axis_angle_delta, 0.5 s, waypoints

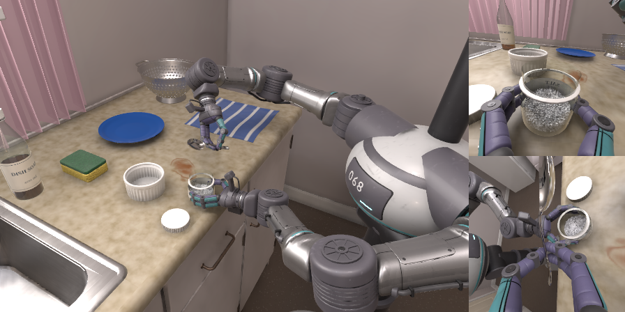R 338 -221 110, -2 72 -69, 69 -49 -53, 0, tips 0 -6 95, 8 2 95, -8 4 95. L 379 -186 24, 69 -71 -15, -72 -69 0, 51, tips 0 32 95, 8 -30 96, -8 -30 96. Camera 482 349 485, -26 -79 -56, -96 29 4

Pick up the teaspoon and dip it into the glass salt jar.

right position: -0.3 1.3 0.9; rotation: 0.27 0.77 -0.58 30.1; thumb: 0.0 1.0 -0.4; index: 0.0 -0.9 -0.5; middle: 0.0 -0.7 -0.3
left position: 0.0 0.0 0.0; gripper: 3.7; thumb: 0.0 -3.9 -1.5; index: 0.0 3.3 -0.9; middle: 0.0 3.3 -0.9
